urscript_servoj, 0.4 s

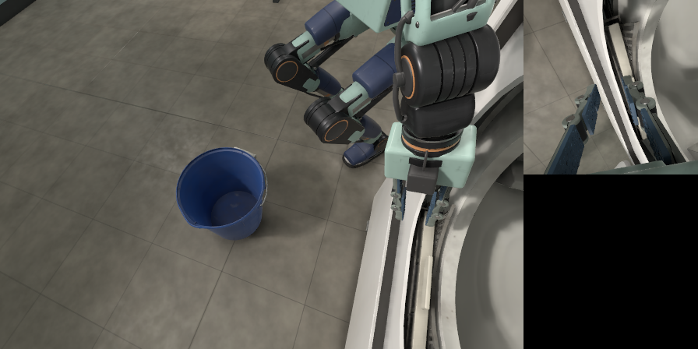R joints -42 49 24 107 -12 17 27, 216 487 492, -13 26 -96, -64 71 29, 35. Torso joints 59. Camera 491 550 950, -12 -49 -86, -91 41 -11
servoj([-0.7367, 0.8624, 0.4260, 1.8735, -0.2067, 0.3022, 0.4732])
rq_move(191)
set_torso([0.059])

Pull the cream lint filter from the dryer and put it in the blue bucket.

servoj([-0.7686, 0.9177, 0.4413, 1.8356, -0.2183, 0.2806, 0.4540])
